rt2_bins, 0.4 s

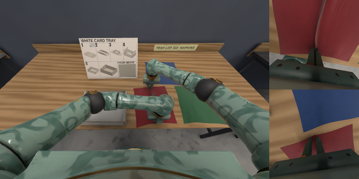R 558 -116 14, 0 -2 -100, -1 -100 2, 14. L 307 -123 13, 0 0 -100, 0 -100 0, 2. Base. Head 0 54. Camera 136 0 570, 58 0 -81, 0 -100 0

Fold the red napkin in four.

0 127 126 128 131 128 128 231 128 128 128 128 128 128 248 128 128 128 128 128
